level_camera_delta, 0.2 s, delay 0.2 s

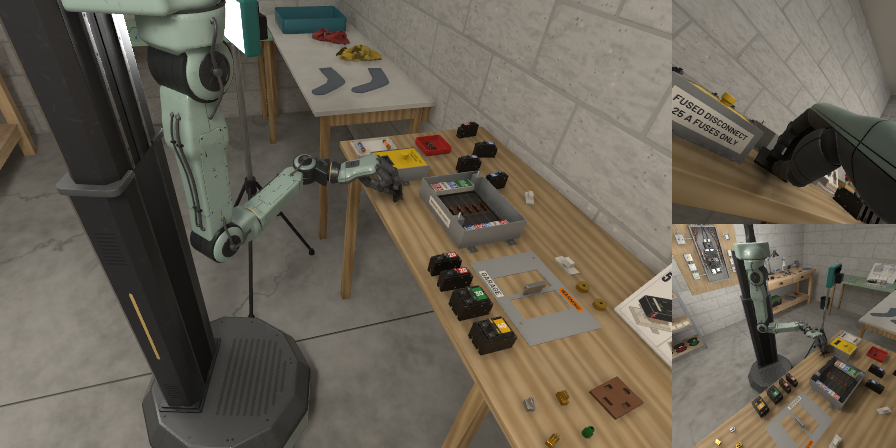R 192 700 1011, 77 63 -5, 63 -77 -4, 10, tips 20 42 149, 31 71 150, 8 70 150, -13 49 79. Base. Camera 735, 3 65 76, 100 -4 0

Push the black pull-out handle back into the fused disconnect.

R500491500500500500490t503526490i498488496m499487494r500500494 B500500500
